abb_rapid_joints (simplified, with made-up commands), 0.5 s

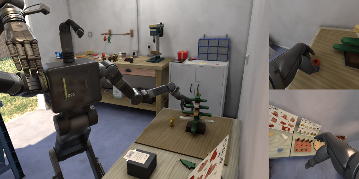R joints 123 45 -66 86 -95 111 -141, 438 -261 603, 0 0 -100, 100 0 0, 96, tips 15 -12 123, 21 106 124, 4 106 125, -13 107 122, -28 104 102. L joints -9 38 77 61 52 -65 -7, 179 788 47, 45 -21 -87, -41 -91 0, 29, tips 15 -16 124, 15 -78 125, 6 -43 74, -10 -40 66, -22 -39 59. Torso joints 356. Base. Camera 1117 -381 739, -77 55 -33, 60 80 -4
T_ROB_R: MoveAbsJ [122.8,45.3,-65.7,86.3,-94.7,110.8,-140.5], v10, fine, tool0;
T_ROB_R: g_MoveTo 96.0;
T_ROB_R: Set_thumb [14.9,-12.0,123.1];
T_ROB_R: Set_index [21.1,105.6,124.2];
T_ROB_R: Set_middle [3.9,106.3,125.3];
T_ROB_R: Set_ring [-12.5,106.7,121.6];
T_ROB_R: Set_little [-28.2,104.3,102.2];
T_ROB_L: MoveAbsJ [-9.2,38.1,77.0,61.3,51.7,-64.9,-7.5], v10, fine, tool0;
T_ROB_L: g_MoveTo 29.3;
T_ROB_L: Set_thumb [15.0,-16.2,124.2];
T_ROB_L: Set_index [15.2,-77.7,125.1];
T_ROB_L: Set_middle [5.8,-43.2,74.0];
T_ROB_L: Set_ring [-9.7,-40.1,65.7];
T_ROB_L: Set_little [-21.6,-39.3,59.4];
Set_torso [356.2];
Set_base [0.0,0.0,0.0];

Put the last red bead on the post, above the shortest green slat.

T_ROB_L: MoveAbsJ [-8.6,38.1,76.6,59.8,51.9,-63.8,-8.6], v20, fine, tool0;
T_ROB_L: g_MoveTo 23.1;
T_ROB_L: Set_thumb [15.0,-21.2,124.2];
T_ROB_L: Set_index [15.2,-73.7,125.1];
T_ROB_L: Set_middle [5.8,-43.5,73.3];
T_ROB_L: Set_ring [-9.8,-40.1,65.6];
T_ROB_L: Set_little [-21.2,-39.2,59.4];
